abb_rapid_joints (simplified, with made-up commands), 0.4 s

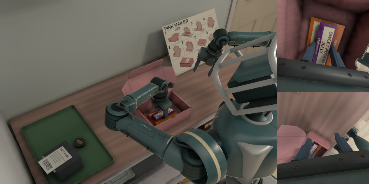R joints 118 56 -104 114 -77 80 104, 442 -210 201, 20 14 -97, -71 -66 -24, 65. L joints 91 23 -102 96 -86 68 -19, 451 19 34, 0 -19 -98, -100 1 0, 40. Torso joints 371. Base. Camera -245 635 1021, 61 -41 -68, -56 -83 0
T_ROB_R: MoveAbsJ [118.3,56.3,-103.8,114.0,-77.3,79.9,103.8], v10, fine, tool0;
T_ROB_R: g_MoveTo 64.9;
T_ROB_L: MoveAbsJ [91.5,23.0,-102.3,95.7,-86.3,67.9,-19.2], v10, fine, tool0;
T_ROB_L: g_MoveTo 40.1;
Set_torso [371.2];
Set_base [0.0,0.0,0.0];

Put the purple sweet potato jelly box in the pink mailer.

T_ROB_L: MoveAbsJ [91.4,23.0,-102.3,95.6,-86.4,67.8,-19.2], v10, fine, tool0;
T_ROB_L: g_MoveTo 52.3;
